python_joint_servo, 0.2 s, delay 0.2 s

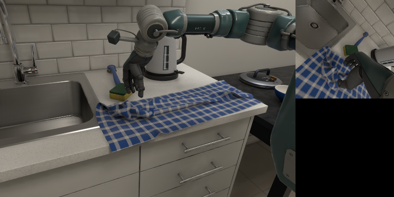R joints 97 5 -91 86 -107 84 -105, 530 159 80, -21 -3 -98, 97 12 -21, 55, tips 15 12 124, 21 82 125, 4 82 125, -13 82 121, -28 84 109. Torso joints 661. Camera -32 380 354, 81 -39 -44, -41 -91 3
arm.servo_j([1.693, 0.087, -1.592, 1.505, -1.875, 1.459, -1.826])
arm.gripper.move(0.055)
arm.move_thumb(0.015, 0.012, 0.124)
arm.move_index(0.021, 0.082, 0.125)
arm.move_middle(0.004, 0.082, 0.125)
arm.move_ring(-0.013, 0.082, 0.121)
arm.move_little(-0.028, 0.084, 0.109)
torso.move(0.661)

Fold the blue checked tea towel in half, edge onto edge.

arm.servo_j([1.626, 0.083, -1.643, 1.493, -1.930, 1.394, -1.828])
arm.move_middle(0.004, 0.081, 0.125)
arm.move_ring(-0.013, 0.083, 0.121)
